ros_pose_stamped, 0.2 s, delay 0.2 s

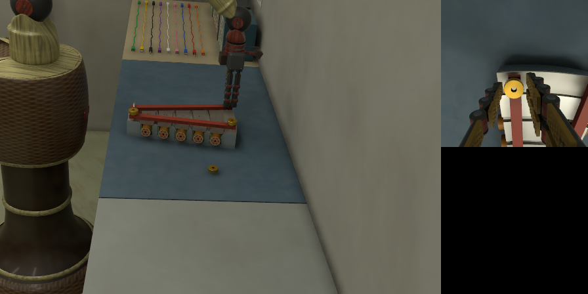R 692 -24 100, -1 1 -100, 24 -97 -1, 36. Base. Camera 657 -1738 935, 1 86 -51, 99 4 10
pose: {position: {x: 0.6925, y: -0.0236, z: 0.1001}, orientation: {x: -0.993, y: -0.121, z: 0.002, w: 0.005}}
gripper: {position: 0.0362}
base: {forward: 0.0000, left: 0.0000, turn_left: 0.000}

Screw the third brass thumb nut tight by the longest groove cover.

pose: {position: {x: 0.6926, y: -0.0237, z: 0.0996}, orientation: {x: -0.975, y: -0.221, z: 0.004, w: 0.005}}
base: {forward: 0.0000, left: 0.0002, turn_left: 0.000}
